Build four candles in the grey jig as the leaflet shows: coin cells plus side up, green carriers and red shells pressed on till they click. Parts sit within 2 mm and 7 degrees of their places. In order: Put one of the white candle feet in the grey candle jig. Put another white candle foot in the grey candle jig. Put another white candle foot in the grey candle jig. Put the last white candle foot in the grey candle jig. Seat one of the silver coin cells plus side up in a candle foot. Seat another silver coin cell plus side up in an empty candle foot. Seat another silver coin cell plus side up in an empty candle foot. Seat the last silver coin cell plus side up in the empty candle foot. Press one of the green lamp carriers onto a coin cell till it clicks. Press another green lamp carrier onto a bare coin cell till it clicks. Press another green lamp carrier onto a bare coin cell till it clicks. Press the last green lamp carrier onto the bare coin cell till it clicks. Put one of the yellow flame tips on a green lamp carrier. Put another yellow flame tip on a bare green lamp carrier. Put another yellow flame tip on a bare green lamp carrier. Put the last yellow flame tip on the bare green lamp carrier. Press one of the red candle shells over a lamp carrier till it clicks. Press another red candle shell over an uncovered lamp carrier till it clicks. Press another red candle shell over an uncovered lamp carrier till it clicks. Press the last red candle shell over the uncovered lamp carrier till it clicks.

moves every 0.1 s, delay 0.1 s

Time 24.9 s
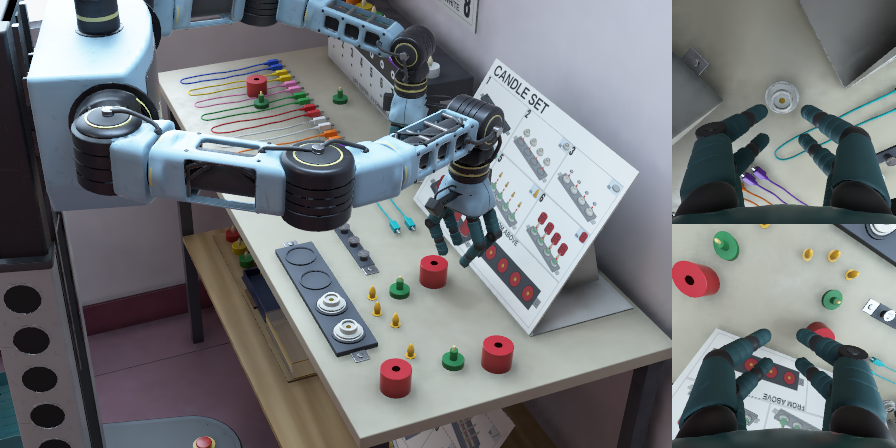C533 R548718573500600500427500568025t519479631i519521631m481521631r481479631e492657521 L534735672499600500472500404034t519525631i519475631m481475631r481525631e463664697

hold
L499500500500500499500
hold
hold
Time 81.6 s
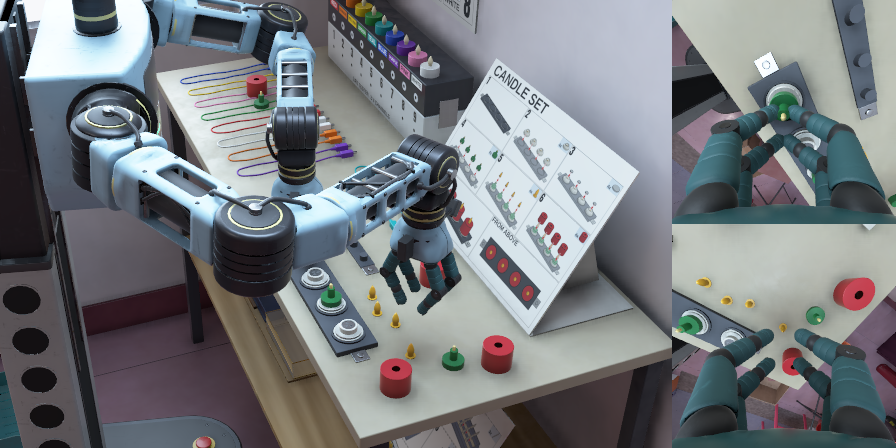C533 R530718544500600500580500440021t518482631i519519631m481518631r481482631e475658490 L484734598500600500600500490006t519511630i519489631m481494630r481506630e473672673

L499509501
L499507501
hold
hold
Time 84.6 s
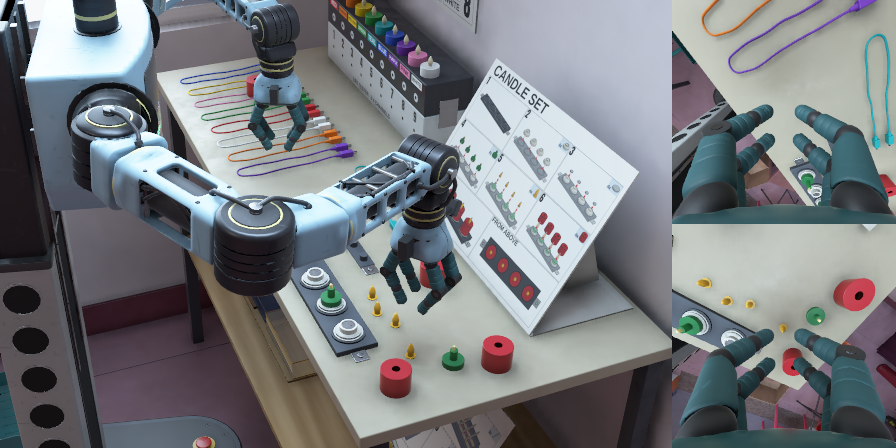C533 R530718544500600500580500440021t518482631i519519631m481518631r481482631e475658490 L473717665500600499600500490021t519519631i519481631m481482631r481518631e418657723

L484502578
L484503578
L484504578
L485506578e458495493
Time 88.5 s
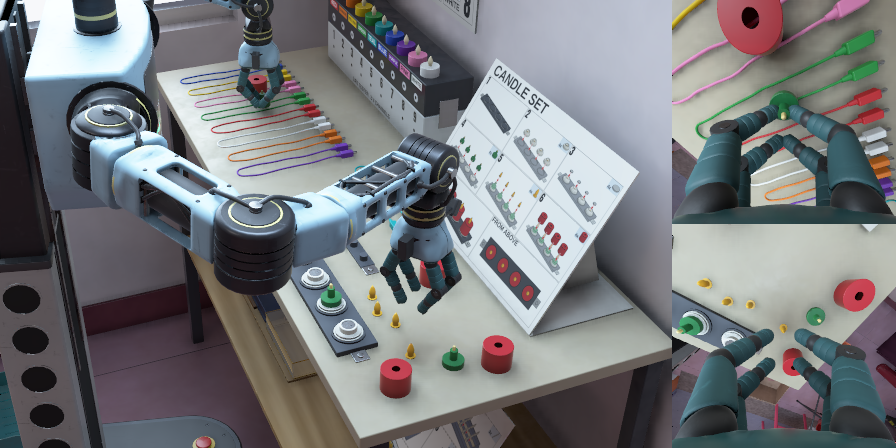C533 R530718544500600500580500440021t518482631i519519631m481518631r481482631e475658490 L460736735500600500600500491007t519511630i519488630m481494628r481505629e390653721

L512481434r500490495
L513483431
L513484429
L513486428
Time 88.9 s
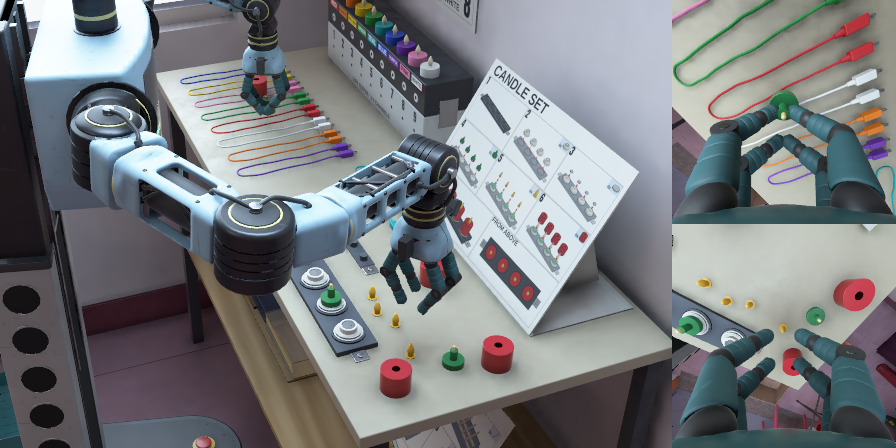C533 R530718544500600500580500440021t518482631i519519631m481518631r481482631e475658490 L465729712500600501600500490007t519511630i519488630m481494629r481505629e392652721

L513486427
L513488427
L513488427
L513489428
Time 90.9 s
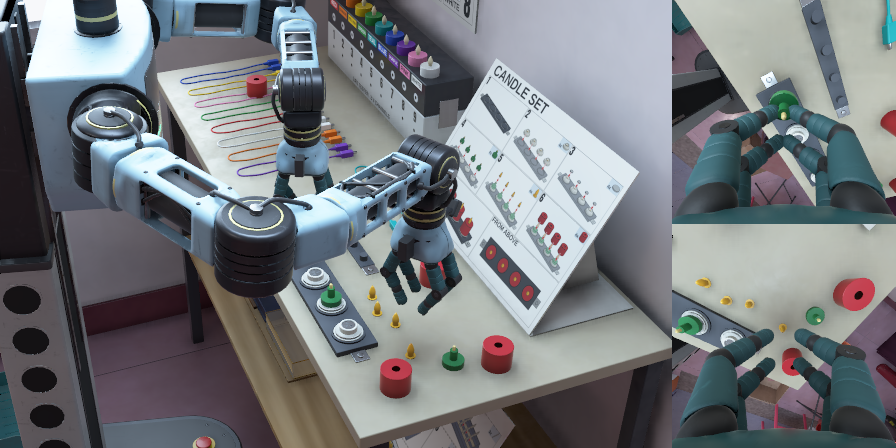C533 R530718544500600500580500440021t518482631i519519631m481518631r481482631e475658490 L487721598499600501600501490007t519511630i519488630m481494629r481505629e475665673

L511519441
L508524455
L506525471
L503519485
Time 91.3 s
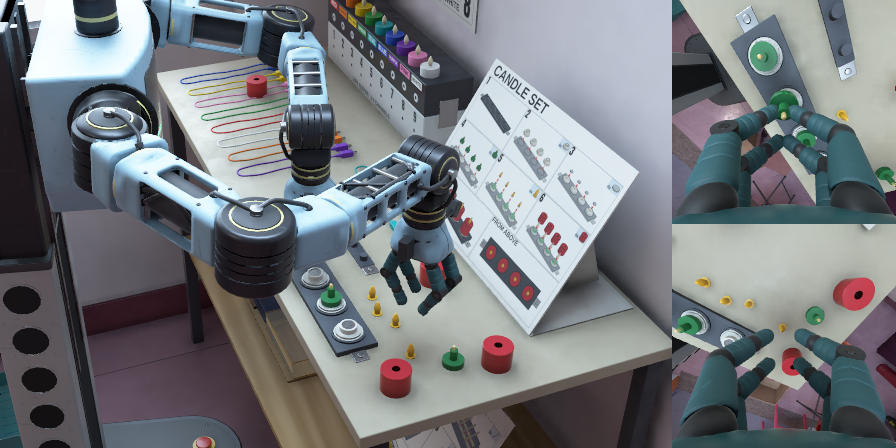C533 R530718544500600500580500440021t518482631i519519631m481518631r481482631e475658490 L490726583499600501600501490007t519511630i519488630m481494629r481505629e477667659

hold
L500505499
hold
hold
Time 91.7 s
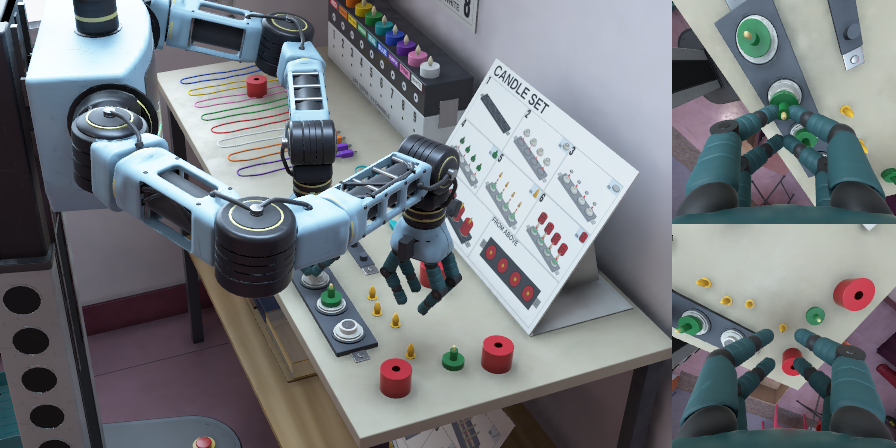C533 R530718544500600500580500440021t518482631i519519631m481518631r481482631e475658490 L490730580500600500600500490007t519511630i519488630m481494629r481505629e477669655

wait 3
L499499502
L499499503
hold
L499500502
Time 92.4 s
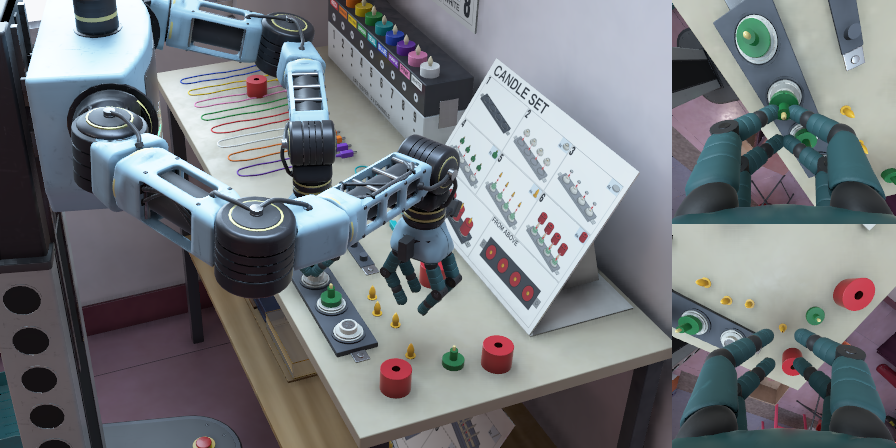C533 R530718544500600500580500440021t518482631i519519631m481518631r481482631e475658490 L490730581500600500600500490007t519511630i519488630m481494629r481505629e477669656

hold
hold
L499503500
L499507500
L499509500
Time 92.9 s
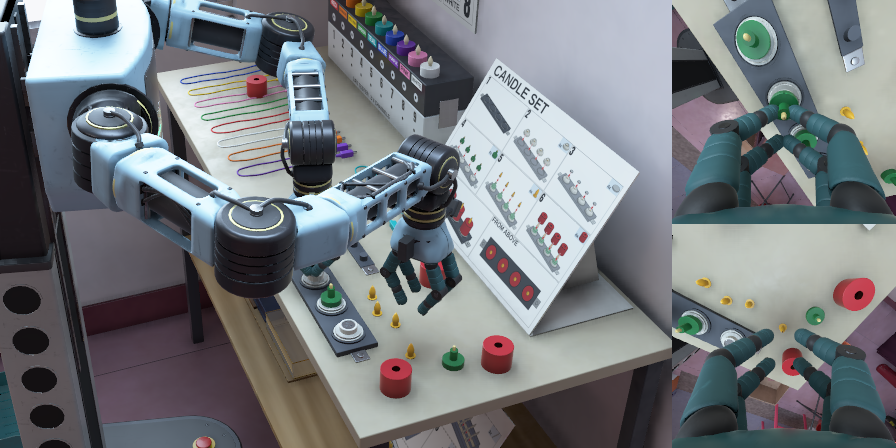C533 R530718544500600500580500440021t518482631i519519631m481518631r481482631e475658490 L490731581500600500600500490007t519511630i519488630m481494629r481505629e477670656

L500509501
L500508501
L499507501
L499508501
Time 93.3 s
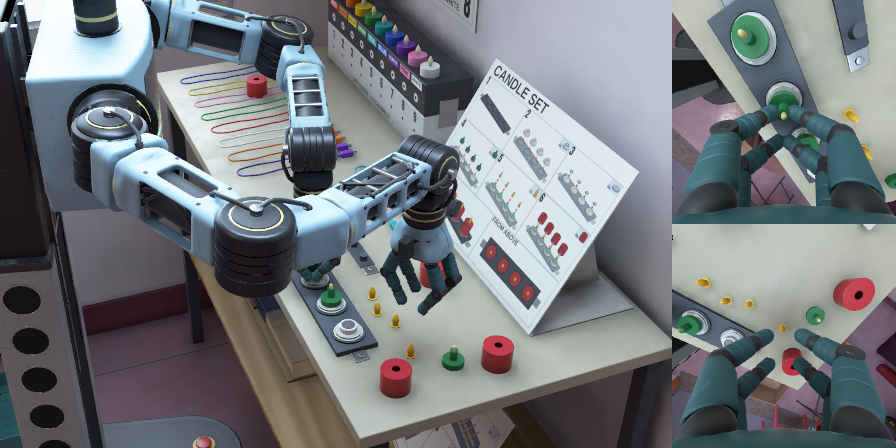C533 R530718544500600500580500440021t518482631i519519631m481518631r481482631e475658490 L491733581500600500600500490006t519511630i519488630m481494629r481505629e476671656

L499509501
L499509501
L499509501
L499508501
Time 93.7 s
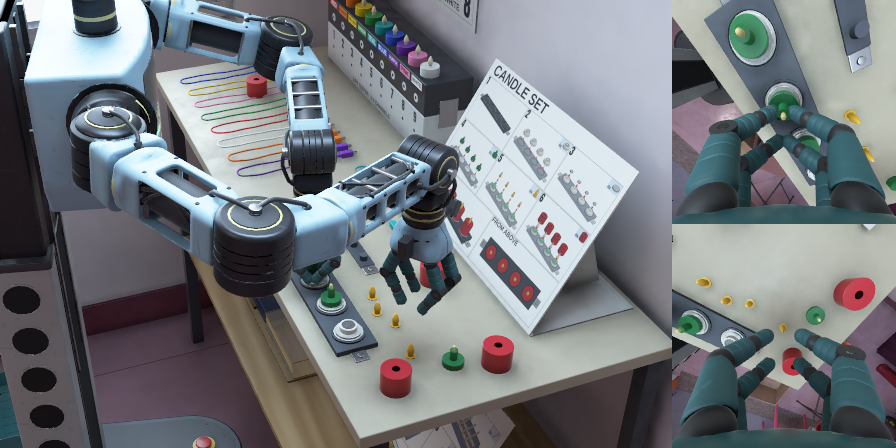C533 R530718544500600500580500440021t518482631i519519631m481518631r481482631e475658490 L491735581500600501600500490006t519511630i519488630m481494629r481505629e476671655

hold
hold
L499502501
L499500501t500494498i500512496m500507497r500492497
L499499501t500498500i500504499m500503499r500497499
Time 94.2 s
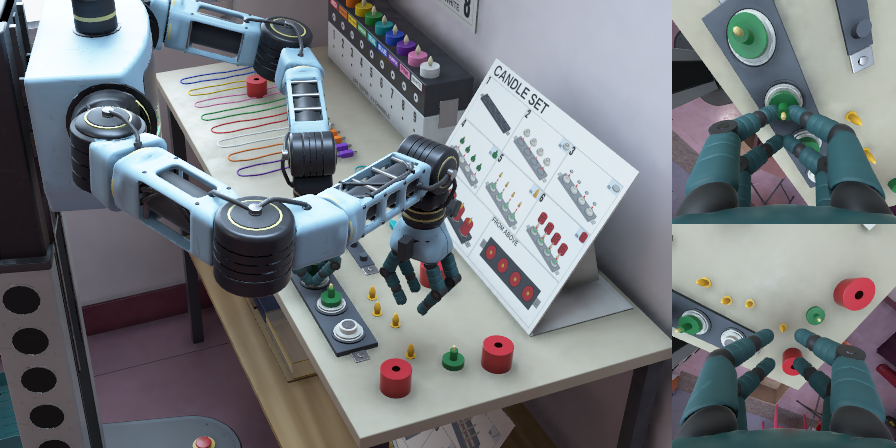C533 R530718544500600500580500440021t518482631i519519631m481518631r481482631e475658490 L491735581500600501600500490006t519511630i519488630m481494629r481505629e476671655

Lt500501500i500499500m500499500r500501500
Lt500503500i500497500m500497500r500503500
Lt500505500i500495500m500495500r500505500
hold
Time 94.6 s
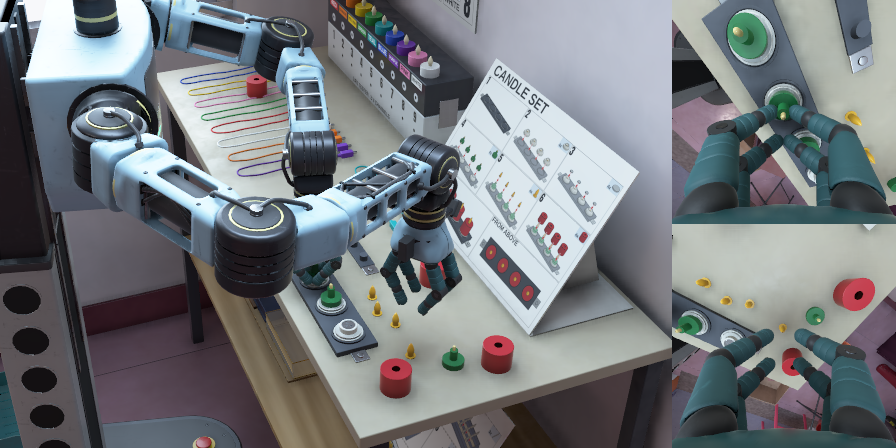C533 R530718544500600500580500440021t518482631i519519631m481518631r481482631e475658490 L491735581500600500600500490011t519513630i519486630m481491629r481508629e476671655

Lt500503500i500497500
Li500498500
R501501499 L499498502t500505500i500495500m500492501r500510501
R511511489 L498491506t500513501i500488501m500484502r500518502
R522523478500500501500 L497482514m500484502
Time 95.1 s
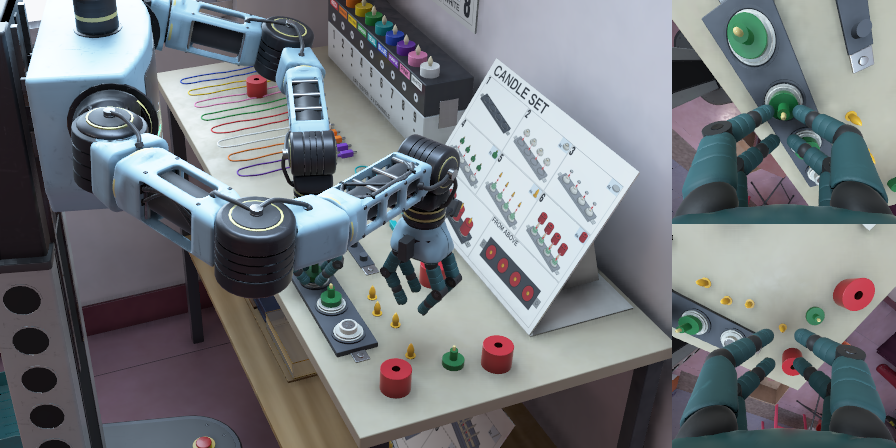C533 R530718543500600500580500440021t518482631i519519631m481518631r481482631e475659490 L491735581500600500600500490023t519519630i519480630m481485630r481515630e476671656

R528536472 L496475527r500511501
R528541472 L495471540t500503500i500496500m500494500
R519532480 L493472553r500503500
R510519489 L491473561t500501500
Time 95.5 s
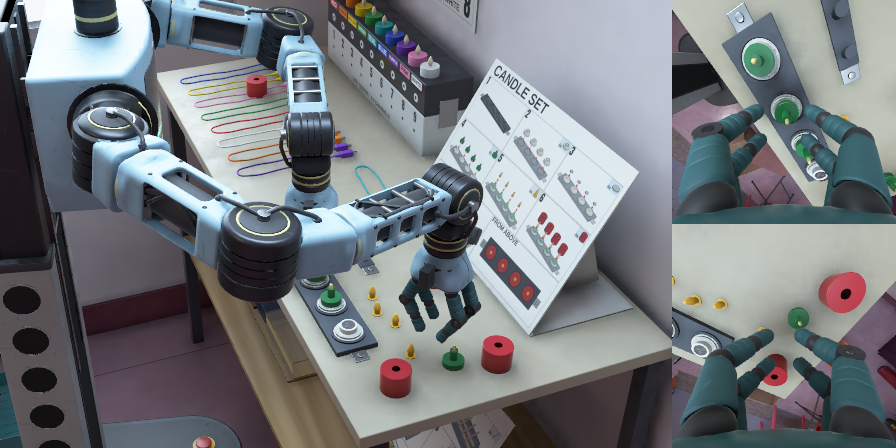C533 R539729535498600500580502440021t518482631i519519631m481518631r481482631e477663493 L490727589500600500600500490042t519529631i519471631m481471631r481529631e476667667

L491476566
L490478567e478484561
L491481568
L491483569
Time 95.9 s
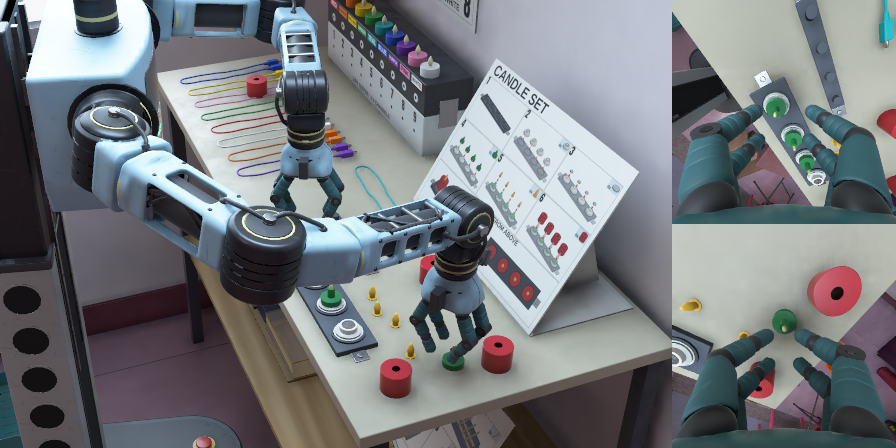C533 R540732533499600500580501440021t518482631i519519631m481518631r481482631e477663493 L488721606501600499600499490044t519530631i519470631m481470631r481530631e472664682

L491485570
L490486570
L490488570
L490491570
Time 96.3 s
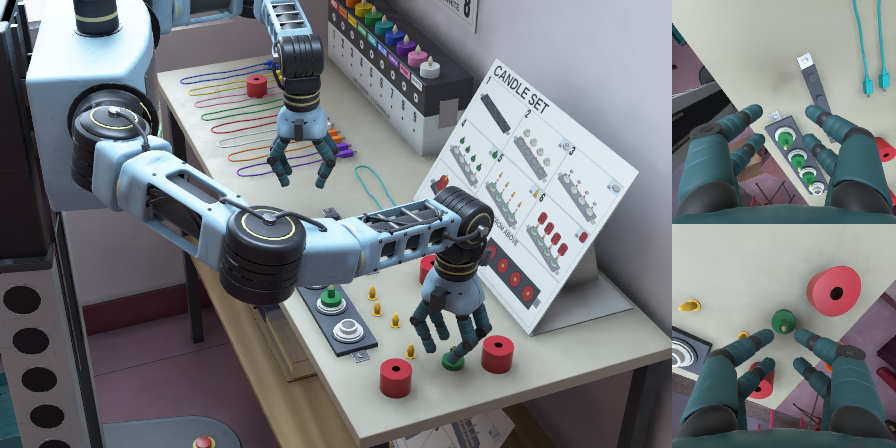C533 R540732533499600500580501440021t518482631i519519631m481518631r481482631e477663493 L485715631501600499600499490044t519530631i519470631m481470631r481530631e456660705

L490493571
L490496571
L491500568
L491506562
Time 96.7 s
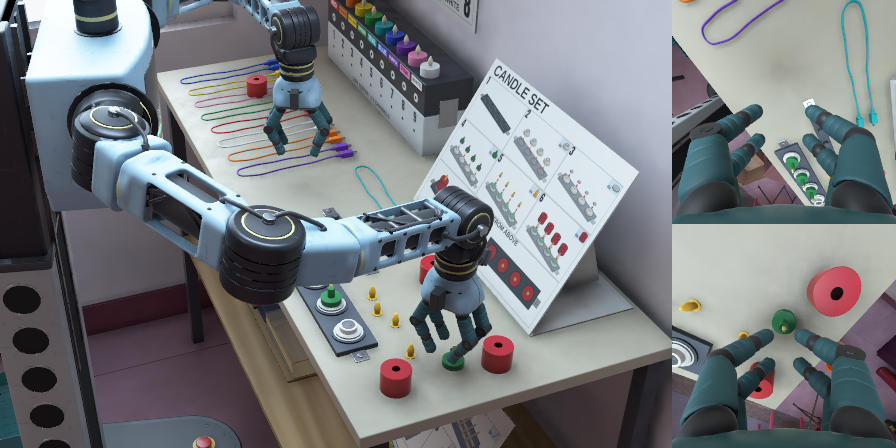C533 R540732534499600500580500440021t518482631i519519631m481518631r481482631e477663493 L483713653500600499600499490044t519530631i519470631m481470631r481530631e437658718

L493512549
L494515535
L496513521
hold
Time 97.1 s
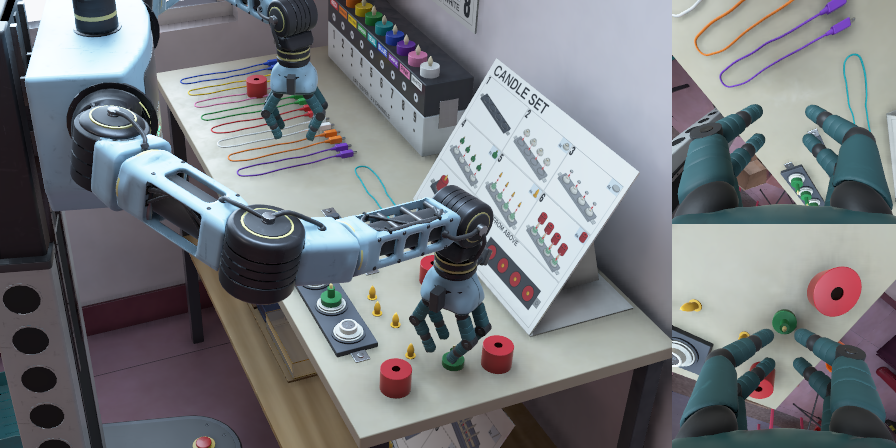C533 R540732534499600500580500440021t518482631i519519631m481518631r481482631e477663493 L481717668500600499600500490044t519530631i519470631m481470631r481530631e425658722

hold
hold
hold
hold
hold
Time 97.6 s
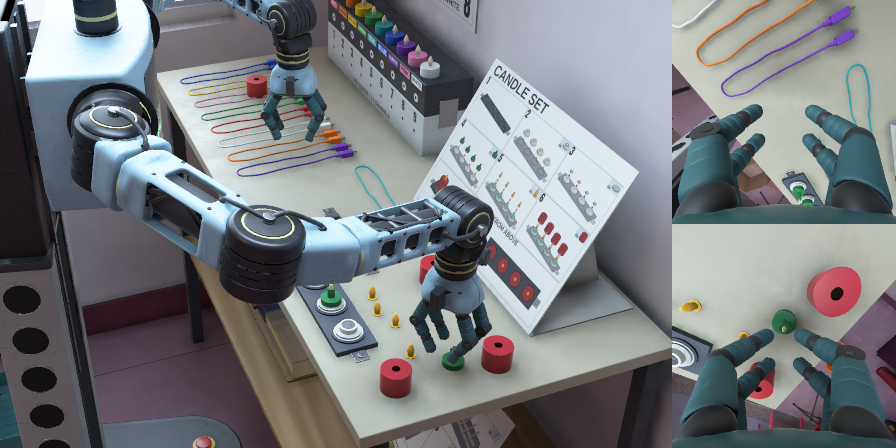C533 R540732534499600500580500440021t518482631i519519631m481518631r481482631e477663493 L480718669500600500600500490044t519530631i519470631m481470631r481530631e425658722

L500499499
hold
hold
L499500499
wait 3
R499509500
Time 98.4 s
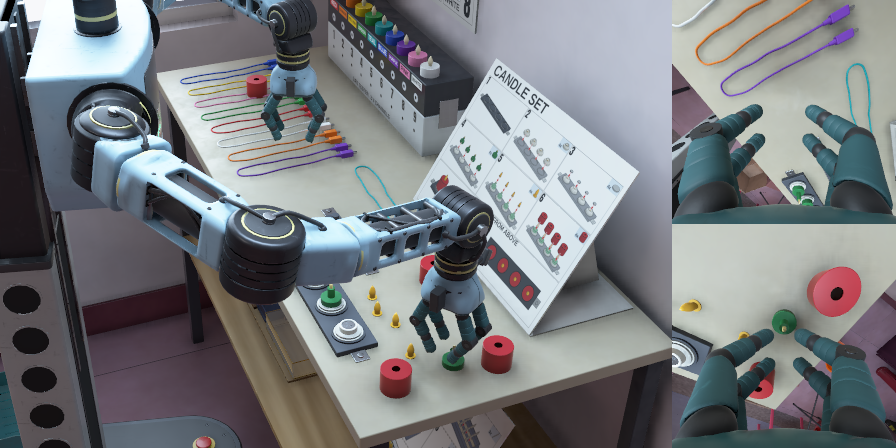C533 R540732534499600500580500440021t518482631i519519631m481518631r481482631e477663493 L480718669500600500600500490044t519530631i519470631m481470631r481530631e425658722

R499517500
R499520500
R499518500t500505500i500496500m500495500r500505500
R499511499
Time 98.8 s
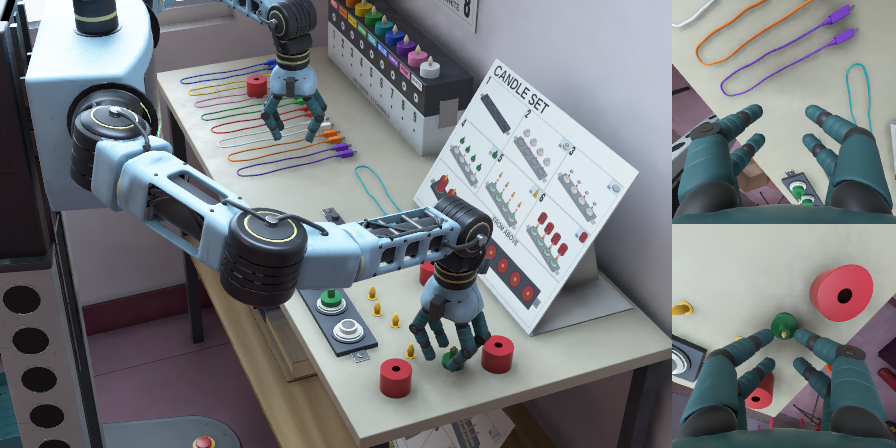C533 R540737534499600500580501440019t518483631i519518631m481518631r481483631e477665494 L480718669500600500600500490044t519530631i519470631m481470631r481530631e425658722

R499506499t500505500i500496500m500495500 L499499500
Rt500505500i500496500m500495500r500505500
R499501500i500496500m500496500r500504500
Rt500501500i500498500
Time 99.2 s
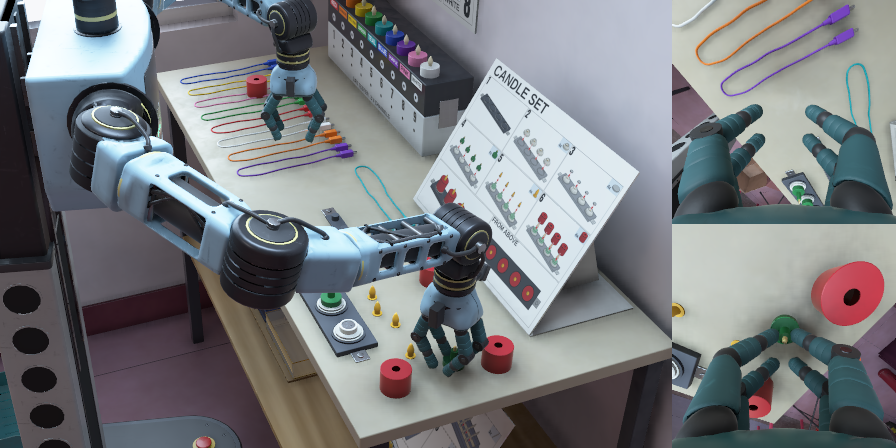C533 R540739533499600500580500440009t518489632i519514631m481511631r481489631e477666494 L480718669500600500600500490044t519530631i519470631m481470631r481530631e425658722

R498499500t500504498i500494498m500495498r500504498
R495491501t500508496i500488495m500490495r500509495
R490482503t500510495i500484493m500487493r500513494e497489494
R478473508e492486488
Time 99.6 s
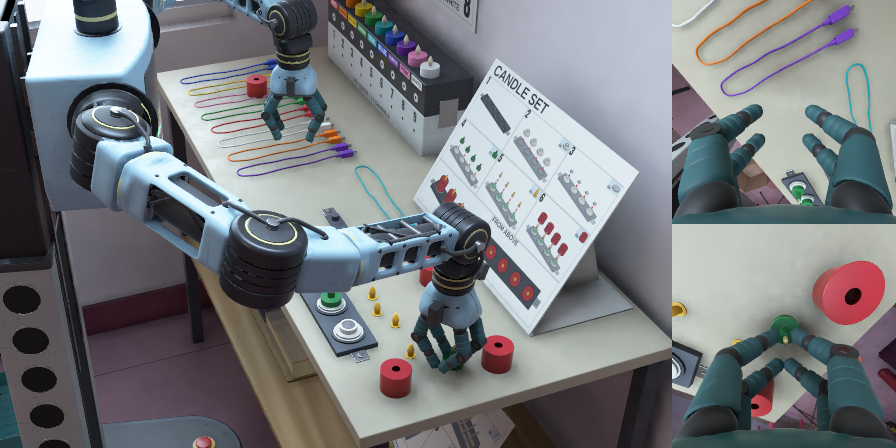C533 R539737534500600500580500440007t518490630i519513631m481506629r481494629e477665493 L481718669500600500600500490044t519530631i519470631m481470631r481530631e425658722

R466469513t500510496i500483492m500490495r500510495
R453471517
R446474519500500500500
R440481521
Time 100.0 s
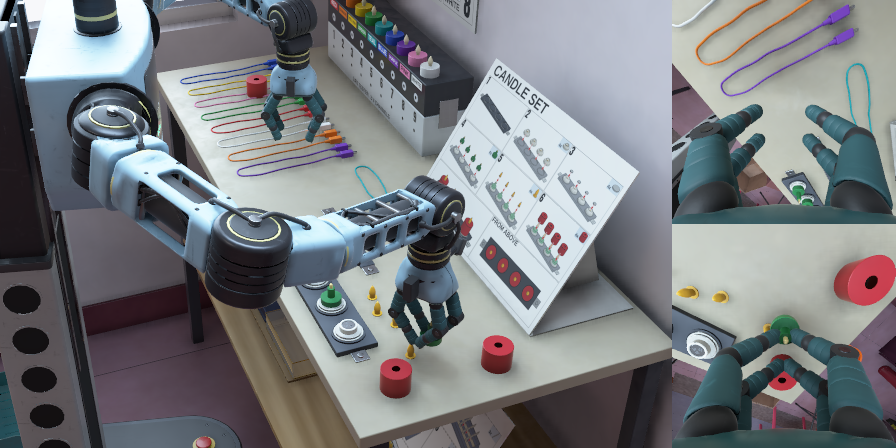C533 R527728539500600500580500440006t518490630i519513631m481506628r481494628e471661487 L480718669500600500600500490044t519530631i519470631m481470631r481530631e425658722

R439486522
R440495522
R444503520
R456512515
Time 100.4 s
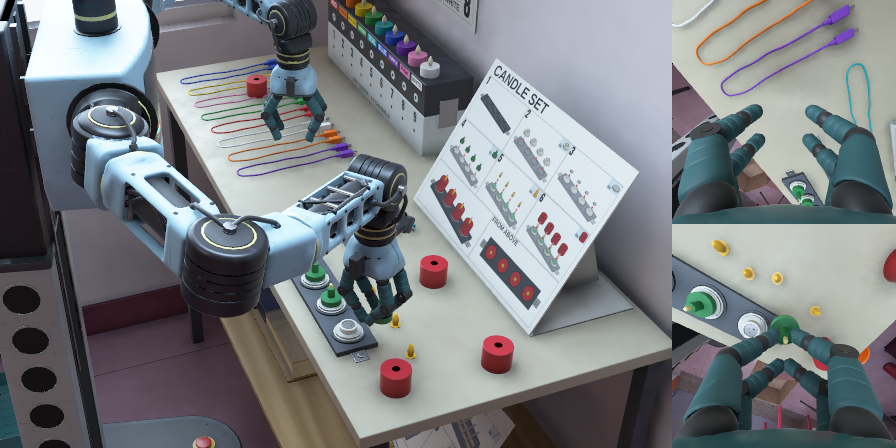C533 R509726545501600500580499440006t518490630i519513631m481506628r481494628e466660483 L480718669500600500600500490044t519530631i519470631m481470631r481530631e425658722

R469518511
R483515506
hold
hold
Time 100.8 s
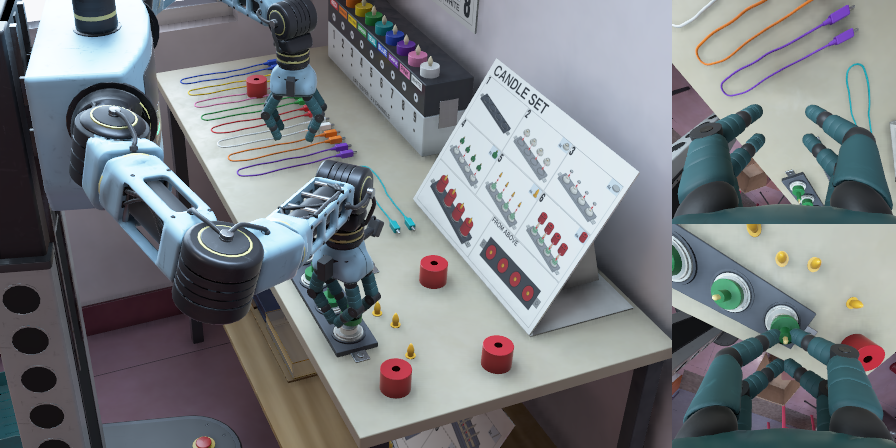C533 R502730548500600500580500440006t518490630i519513631m481506628r481494628e465662482 L481718669500600500600500490044t519530631i519470631m481470631r481530631e425658722

hold
hold
R498503500
R498506500
R498508501
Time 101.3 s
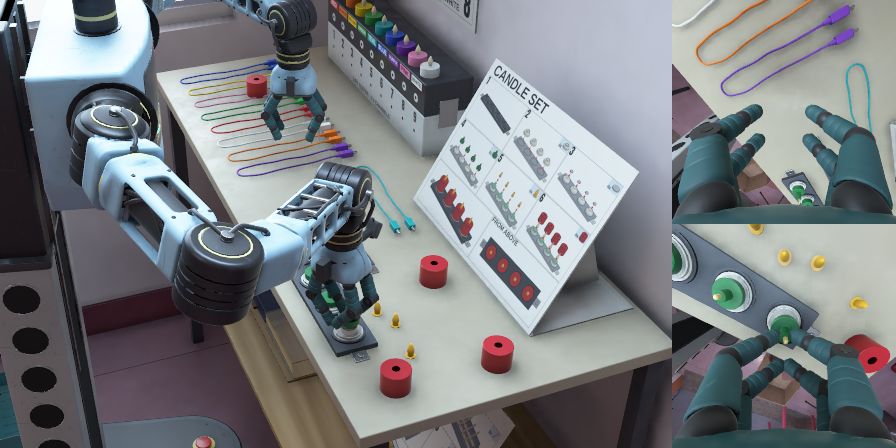C533 R501731548500600500580500440006t518490630i519513631m481506628r481494628e465662482 L480718669500600500600500490044t519530631i519470631m481470631r481530631e425658722

R498509500
R499508500
R499508500
R499508500
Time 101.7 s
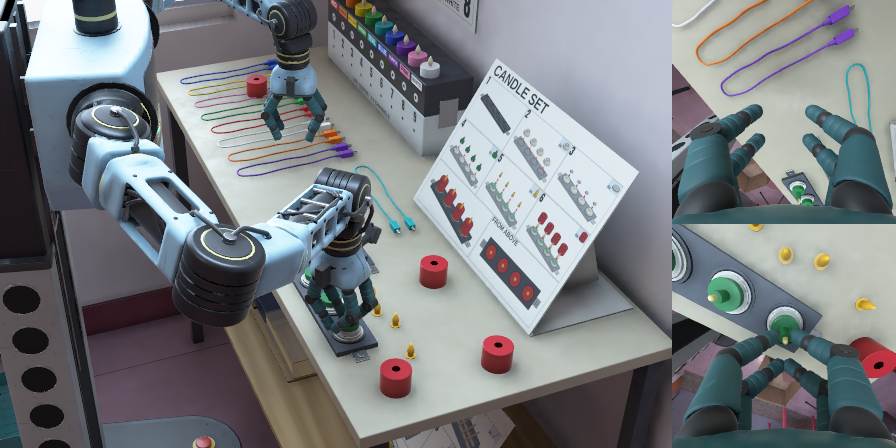C533 R501733549500600500580500440006t518490630i519513630m481506628r481494628e465663482 L480718669500600500600500490044t519530631i519470631m481470631r481530631e425658722

R499509500
R499509500
R499509499
hold
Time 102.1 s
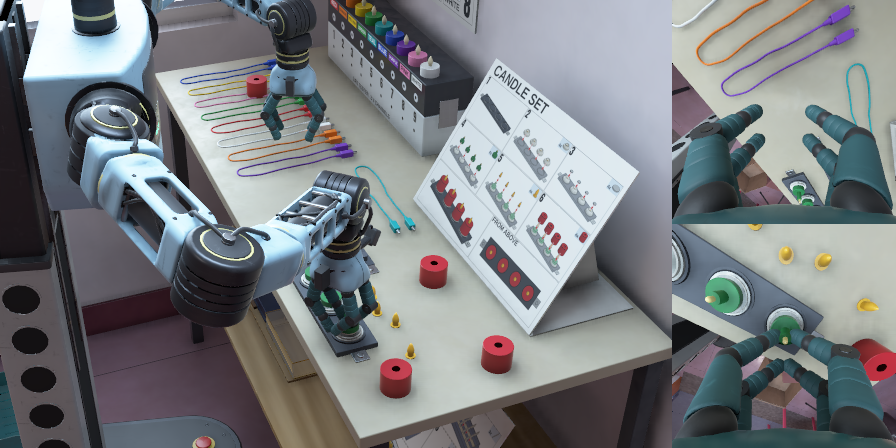C533 R501734549500600500580500440006t518490630i519513630m481506628r481494628e465664483 L480718669500600500600500490044t519530631i519470631m481470631r481530631e425658722

hold
hold
R499502499
R499500499t500507498i500488496m500492497r500507497e502495500
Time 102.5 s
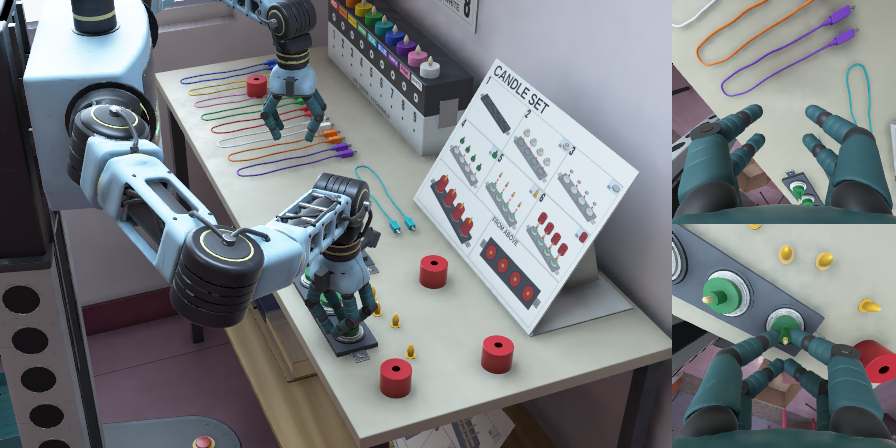C533 R501735549501600501580500440006t518491630i519513630m481506628r481494628e465664482 L480718669500600500600500490044t519530631i519470631m481470631r481530631e425658722

R499499499t500502499i500496499m500497499r500502499e502497501
Rt500499500i500501500m500501500r500499500e502497501
Rt500497500i500503500m500503500r500497500
Rt500496500i500505500m500505500r500495500
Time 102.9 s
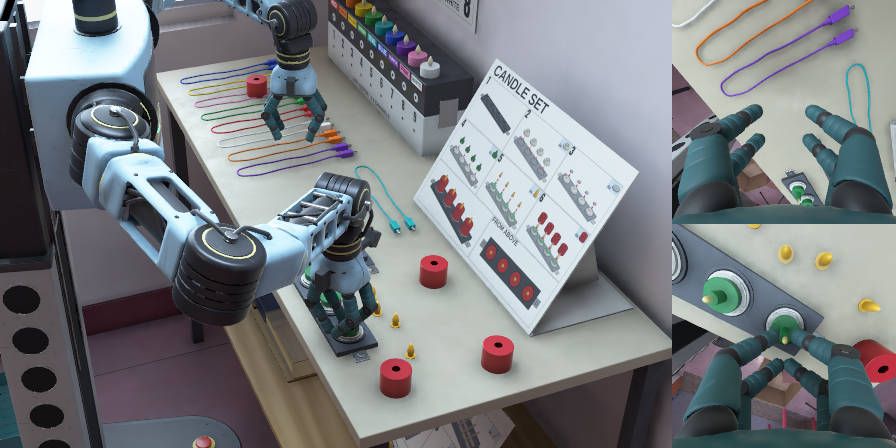C533 R501735548500600500580500440010t518488631i519515630m481507629r481492629e466663483 L481718669500600500600500490044t519530631i519470631m481470631r481530631e425658722

Rt500493500i500507500m500508501r500492501
Rt500493500i500508500m500508501r500492501
Rt500493501i500504501m500507502r500494502
R499497500t500498500i500499500r500496501
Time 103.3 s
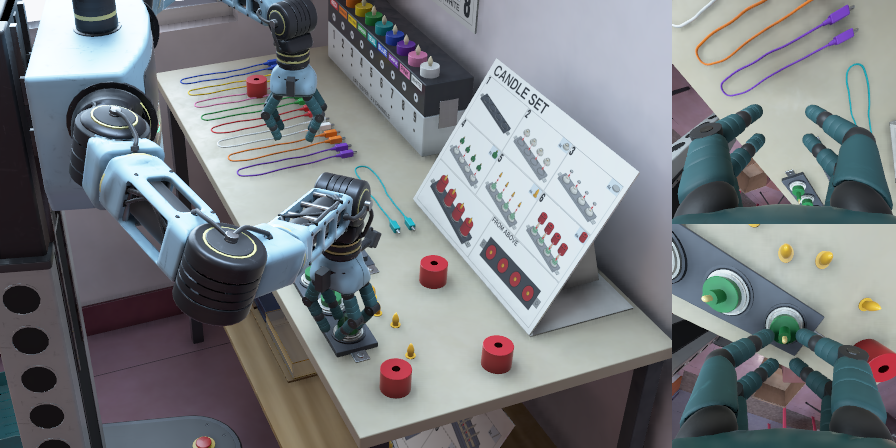C533 R501735548500600500580500440024t518482631i519521630m481515630r481485630e466663483 L480718669500600500600500490044t519530631i519470631m481470631r481530631e425658722

R499486500t500501500m500503501
R501474499500499499500t500503500i500496500m500500501r500500501
R512471495500495499500t500502499i500497499m500496498r500504499
R525475488500491500500t500502500i500498500m500499500r500501500
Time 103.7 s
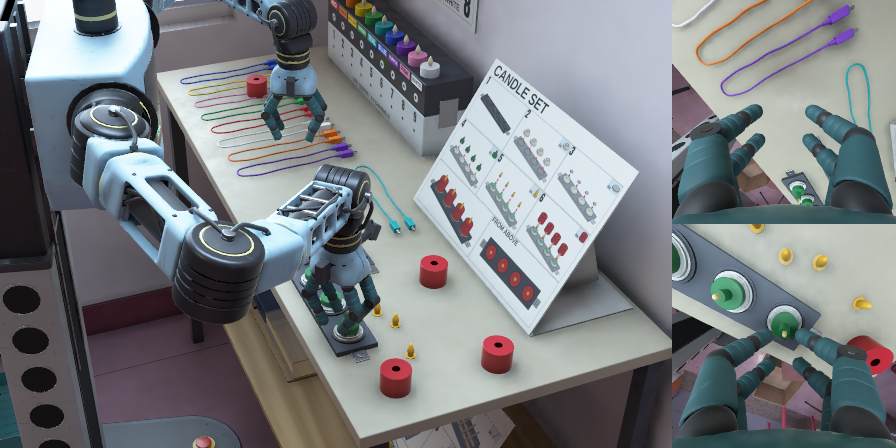C533 R502729548501600500581500441020t518482631i519518631m481517631r481483631e465661482 L480718669500600500600500490044t519530631i519470631m481470631r481530631e425658722

R540487482500488500500t500503499i500496499m500495498r500504498
R549498478500487500500t500500501i500499501m500502501r500498501
R551509477500486500500t500502500i500496499m500496499r500504499
R547517478500486500500t500499501i500501501m500503501r500498501
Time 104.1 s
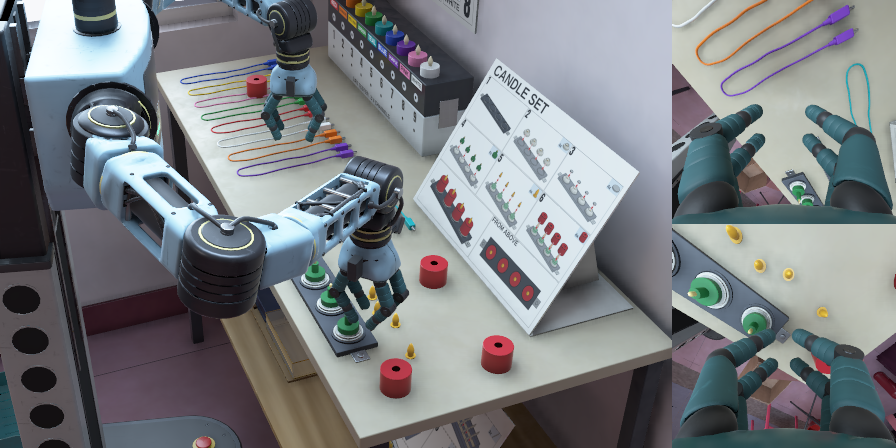C533 R514726543500600500587500450017t518483631i519516630m481515630r481485630e466660483 L480718669500600500600500490044t519530631i519470631m481470631r481530631e425658722

R536522482500486499500
R524523488500486499500m500503501r500497501
R513517493
hold
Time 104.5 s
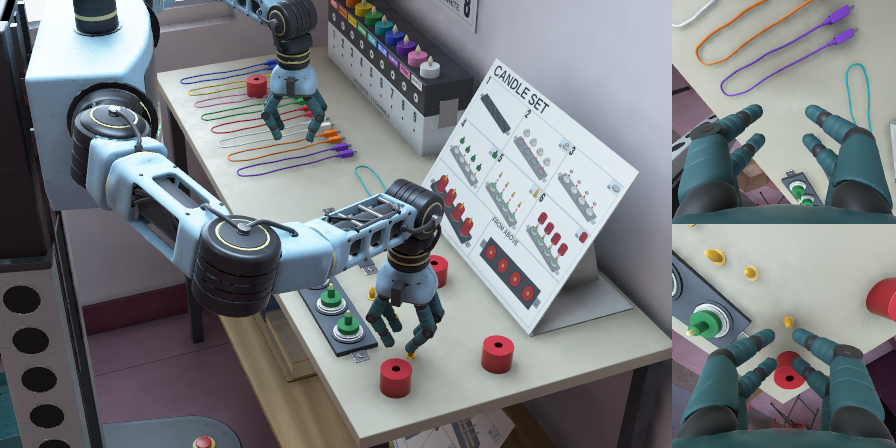C533 R525733537499600500594501465018t518483631i519517631m481517631r481484631e470663486 L481718669500600500600500490044t519530631i519470631m481470631r481530631e425658722

hold
R499501500500499499500
hold
R499500500
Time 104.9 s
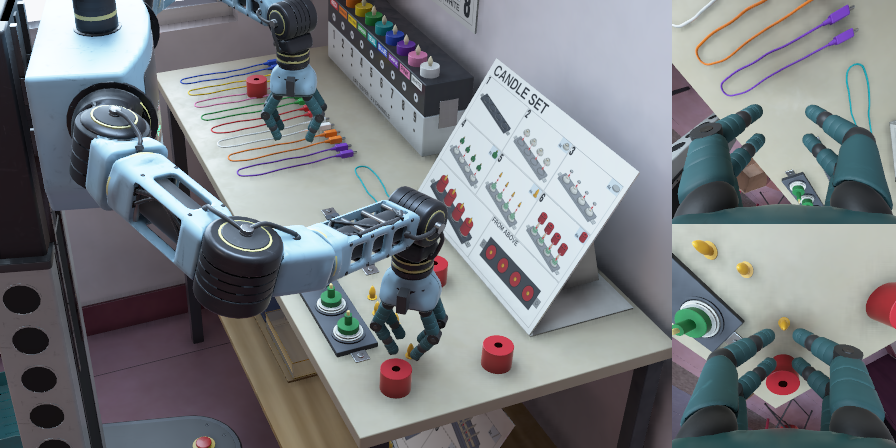C533 R526734537500600500594500467018t518483631i519517631m481517631r481483631e470663486 L480718669500600500600500490044t519530631i519470631m481470631r481530631e425658722

R499501500
R500509500
R500517500
R500519500e504502504
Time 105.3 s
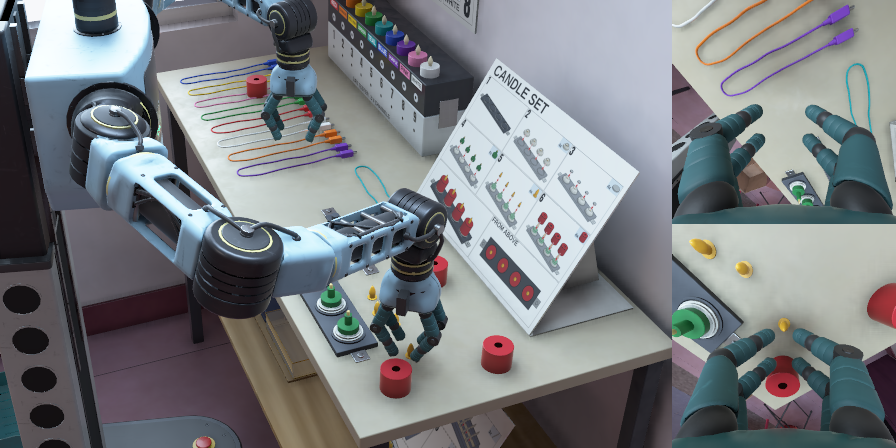C533 R526737537500600500594500467018t518483631i519517631m481517631r481483631e471664487 L480718669500600500600500490044t519530631i519470631m481470631r481530631e425658722

R499517500t500505500i500495500m500495500r500505500e504502504
R499511500
Rt500506500i500495500m500495500r500505500
Rt500502499i500498499m500498499r500502499
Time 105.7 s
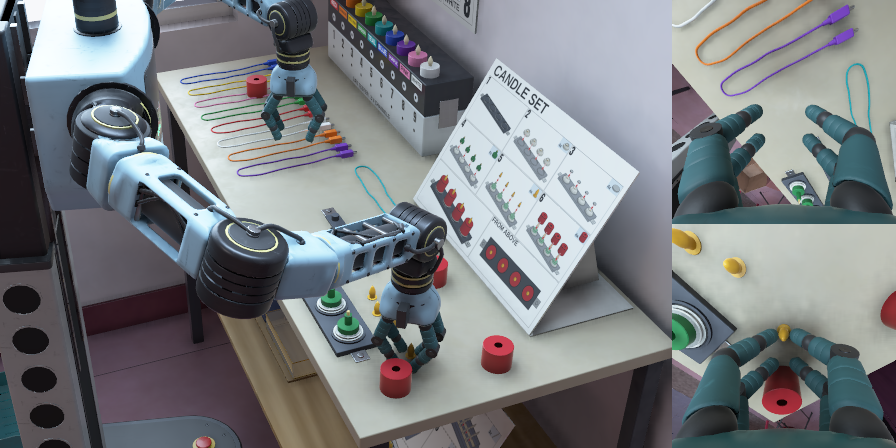C533 R526741537500600500594500467009t518488631i519513631m481513631r481488631e471664488 L480718669500600500600500490044t519530631i519470631m481470631r481530631e425658722

Rt500504498i500494497m500494497r500506497
Rt500506497i500490496m500491496r500509496
R499499500
R499491500
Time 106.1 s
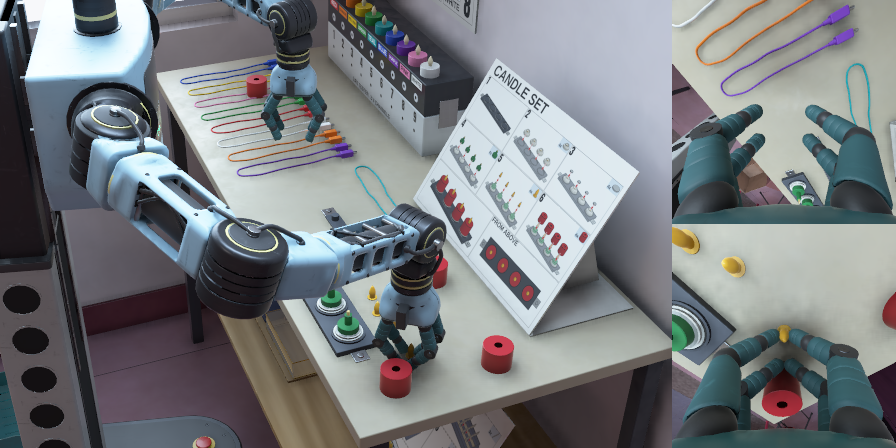C533 R526741537500600500594500467007t518489630i519512630m481507629r481493628e471664488 L481718669500600500600500490044t519530631i519470631m481470631r481530631e425658722

R498482500500499500500
R493475503500493500500
R487472506499486500500r500503499
R479472510499481500500
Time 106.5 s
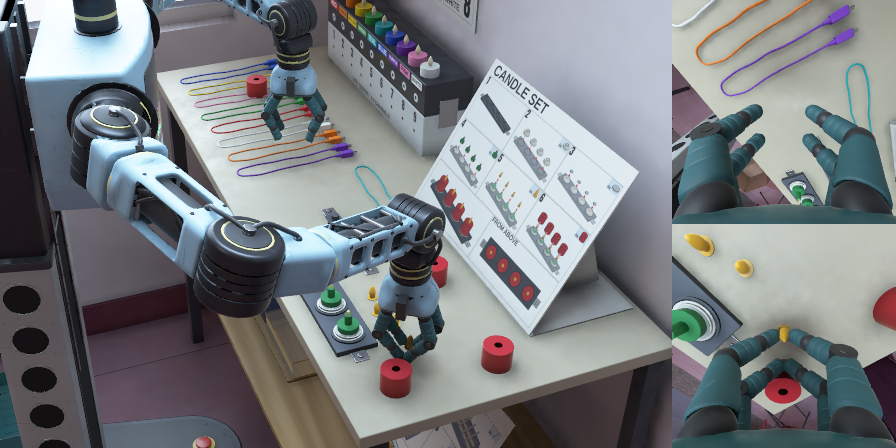C533 R525735538500600500596500473007t518489630i519512631m481507629r481493628e470662486 L480718669500600500600500490044t519530631i519470631m481470631r481530631e425658722

R473472513500478500500
R468474515500477500500
R466476516500477501500
R465481517499477501500
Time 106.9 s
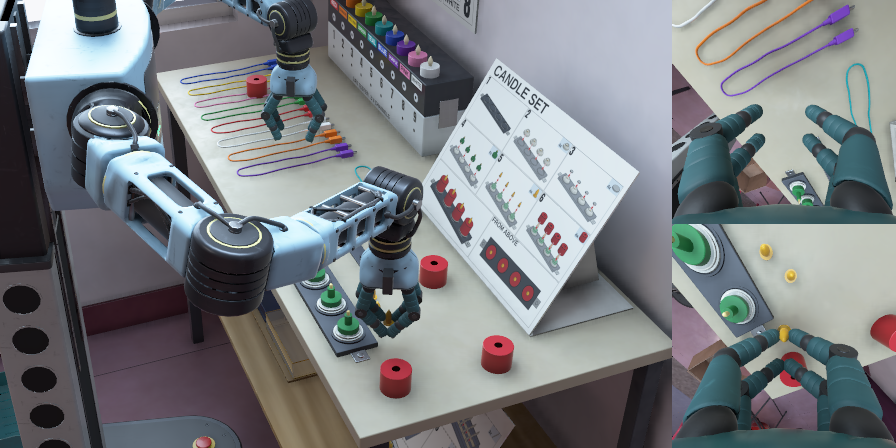C533 R516727542501600500600499497007t518489630i519512631m481507629r481493629e467660484 L480718669500600500600500490044t519530631i519470631m481470631r481530631e425658722

R466487516500477501500
R472497513500477501500
R480505509500478501500
R488507505500484501500
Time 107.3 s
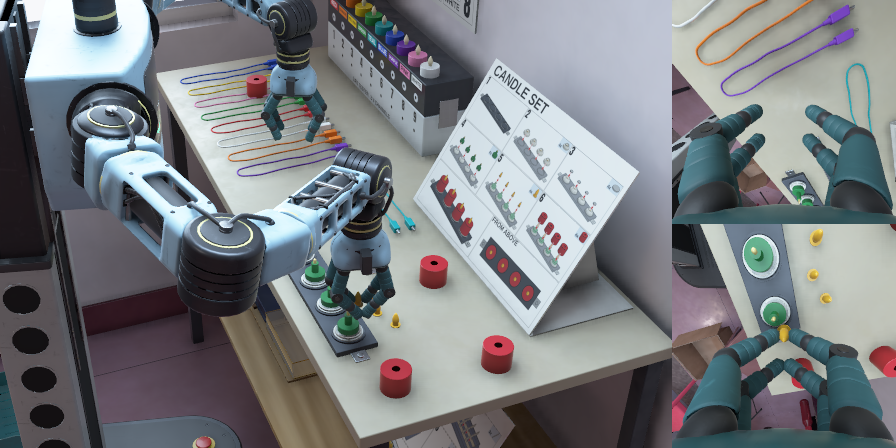C533 R507724547501600500598499522007t518489630i519512631m481507629r481493629e466660483 L480718669500600500600500490044t519530631i519470631m481470631r481530631e425658722

hold
hold
hold
hold
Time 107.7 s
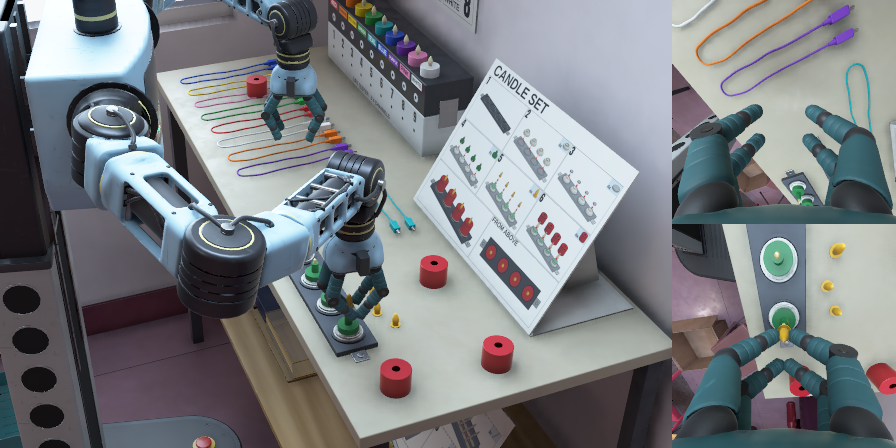C533 R506726547500600500596500529007t518489630i519512631m481507629r481493629e466660483 L480718669500600500600500490044t519530631i519470631m481470631r481530631e425658722

R499503501
R499506501
R499508500
R499508500
R499507500
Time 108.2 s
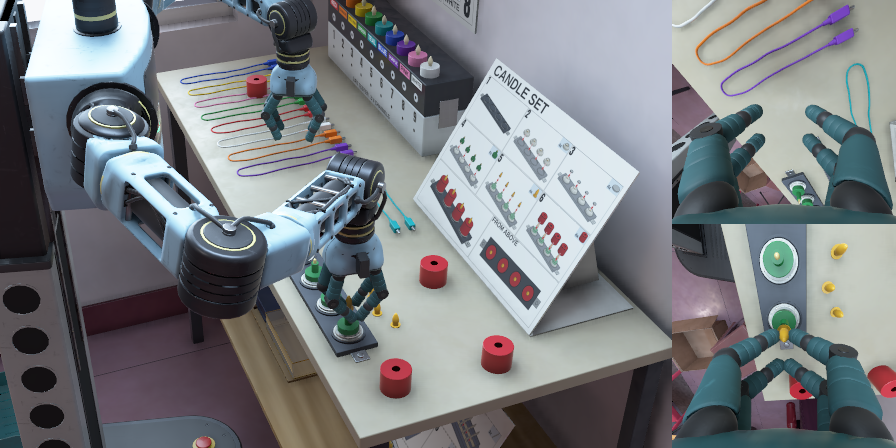C533 R506728548500600500596500529007t518489630i519512631m481507629r481493629e466661483 L480718669500600500600500490044t519530631i519470631m481470631r481530631e425658722

R499507500
hold
hold
hold
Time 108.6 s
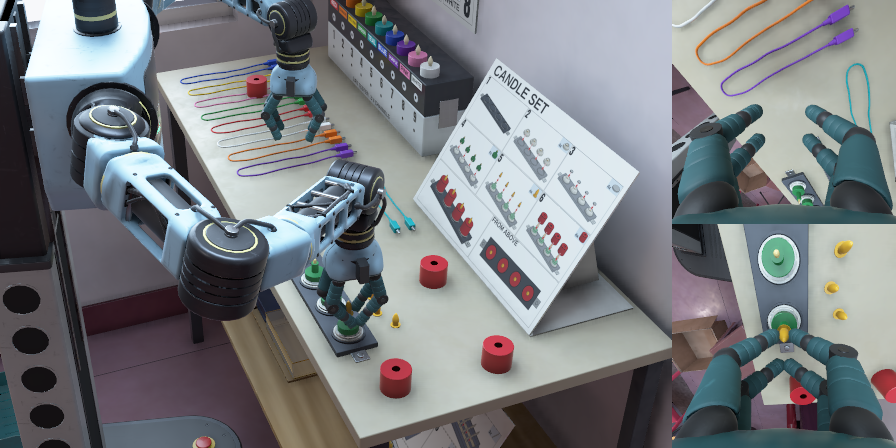C533 R505730548500600500596500529007t518489630i519512631m481507629r481493629e467661483 L480718669500600500600500490044t519530631i519470631m481470631r481530631e425658722

hold
Rt500504499i500493497m500497499r500503499
Rt500501500i500498500m500499500r500501500
Rt500499500i500501500m500501500r500499500
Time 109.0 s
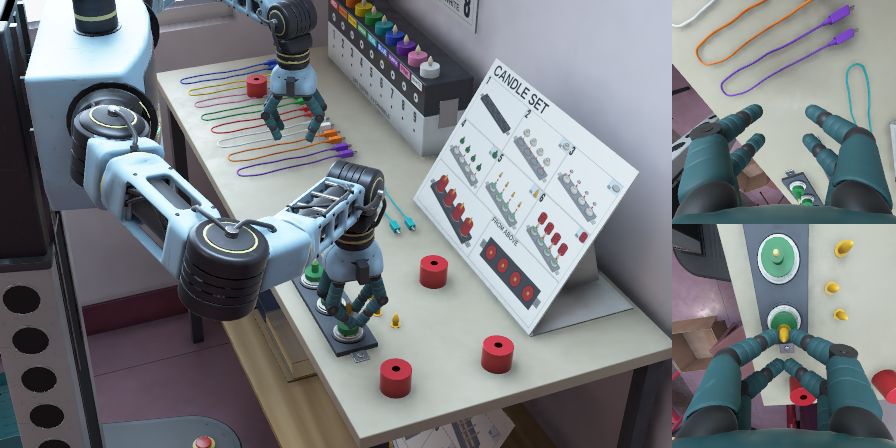C533 R505730548500600500596500529007t518489631i519512631m481507629r481493629e467661483 L480718669500600500600500490044t519530631i519470631m481470631r481530631e425658722

Rt500497500i500503500m500503500r500497500
Rt500496500i500504500m500504500r500496500
hold
Rm500504501r500495501
